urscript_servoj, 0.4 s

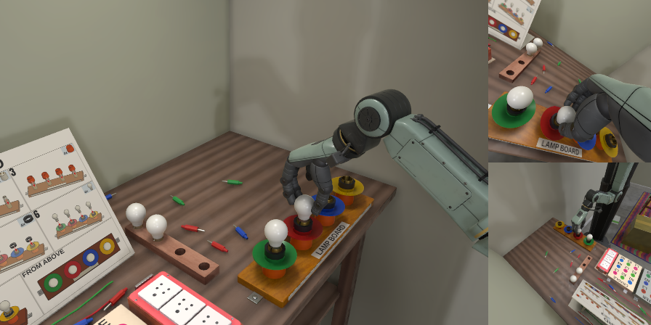R joints 31 -10 126 0 -79 0, 443 -196 979, 0 0 -100, 86 -51 0, 36, tips 20 28 149, 31 83 150, 7 82 150, -13 51 68. Torso joints 787. Base. Camera 347 495 1447, 28 -83 -48, -95 -32 1
servoj([0.5456, -0.1768, 2.1984, 0.0048, -1.3753, -0.0045])
rq_move(176)
set_thumb([0.020, 0.028, 0.149])
set_index([0.031, 0.083, 0.150])
set_middle([0.007, 0.082, 0.150])
set_ring([-0.013, 0.051, 0.068])
set_torso([0.787])
set_base([0.000, 0.000, 0.0000])

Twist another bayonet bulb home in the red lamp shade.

servoj([0.3486, -0.1504, 2.1743, -0.3875, -1.4998, 0.6046])
rq_move(208)
set_thumb([0.021, 0.055, 0.141])
set_index([0.030, 0.071, 0.147])
set_middle([0.007, 0.069, 0.146])
set_base([0.000, 0.000, 0.0003])
